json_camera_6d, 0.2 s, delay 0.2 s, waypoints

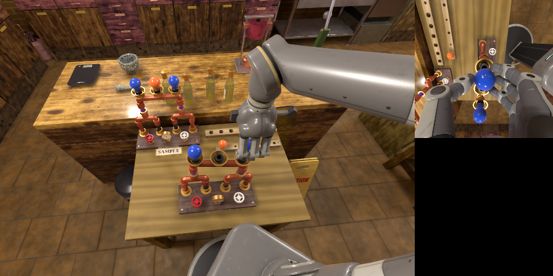R 124 19 587, 1 57 82, 5 82 -56, 42, tips 0 -31 176, 30 23 177, 0 34 179, -30 23 177. Base. Head 32 55. Camera 922, 0 -57 -82
{"arm": {"position": [0.124, 0.019, 0.587], "rotation": [0.999, -0.045, 0.021, 0.049, 0.824, -0.565], "gripper": 0.042, "thumb": [0.000, -0.031, 0.176], "index": [0.030, 0.023, 0.177], "middle": [0.000, 0.034, 0.179], "ring": [-0.030, 0.023, 0.177]}, "base": [0.000, 0.000, 0.000], "head": [0.563, 0.965]}

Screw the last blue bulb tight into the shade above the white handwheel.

{"arm": {"position": [0.124, 0.018, 0.588], "rotation": [0.999, -0.042, 0.024, 0.048, 0.822, -0.567], "gripper": 0.027, "thumb": [0.000, -0.022, 0.174], "index": [0.030, 0.023, 0.177], "middle": [0.000, 0.022, 0.176], "ring": [-0.030, 0.023, 0.176]}, "base": [0.000, 0.000, 0.000], "head": [0.561, 0.965]}
